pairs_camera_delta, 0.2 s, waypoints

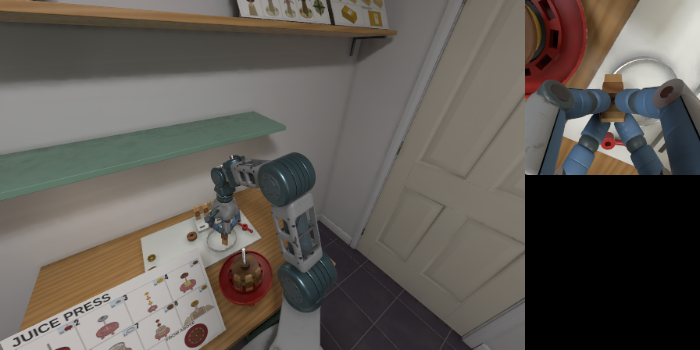R -153 219 773, -10 84 53, -34 -53 78, 13, tips 0 -16 157, 17 0 156, 0 16 156, -17 0 157. Base. Camera 781, 0 -83 -55

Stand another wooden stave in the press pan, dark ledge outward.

position x=+1 y=+28 z=-61 rotation rx=-1.0 ry=+14.0 rz=+5.1 grip=-13 thumb thumb_x=+0 thumb_y=+14 thumb_z=-7 index index_x=-18 index_y=+1 index_z=-10 middle middle_x=+1 middle_y=-17 middle_z=-9 ring ring_x=+21 ring_y=+1 ring_z=-12 | base forward=+0 left=+0 turn_left=+0.0
